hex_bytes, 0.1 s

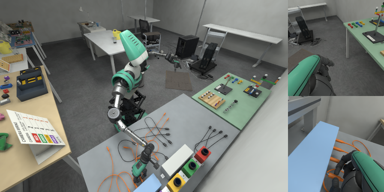R 2 925 207, 17 94 -29, -86 0 -50, 0, tips 17 35 107, 20 55 109, 6 45 62, -10 43 56, -22 42 51. L 443 756 1320, 33 87 -36, -75 1 -67, 72, tips 15 12 123, 15 -106 124, 6 -43 75, -10 -40 66, -21 -39 60. Base. Camera 1748, 2 68 74, 100 -2 0

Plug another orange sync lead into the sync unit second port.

8127FA808800800800FFF80080080080080080080080080080080080080080080080080080080080080041D800800800800800800800800800800800800800800800800800800
